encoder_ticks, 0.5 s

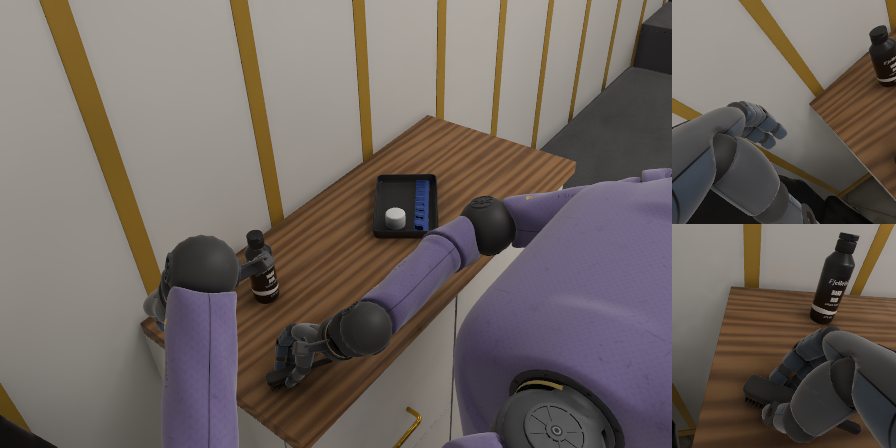R joints 84 -22 -88 71 29 -90 131, 502 225 21, 22 45 -87, 87 -49 -3, 16, tips 17 23 105, 26 55 106, 7 55 106. L joints 112 71 -72 113 81 -88 41, 503 361 225, 0 0 -100, -100 0 0, 83, tips 17 11 104, 26 -92 107, 7 -92 107. Torso joints 266. Camera -34 627 822, 55 -56 -62, -75 -65 -8
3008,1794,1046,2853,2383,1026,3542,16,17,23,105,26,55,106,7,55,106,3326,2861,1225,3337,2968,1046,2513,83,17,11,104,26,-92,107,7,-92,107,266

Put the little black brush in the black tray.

3025,1805,1070,2878,2393,1002,3531,1,19,44,98,26,40,100,7,47,104,3326,2861,1225,3337,2968,1046,2513,83,17,11,104,26,-92,107,7,-92,107,266
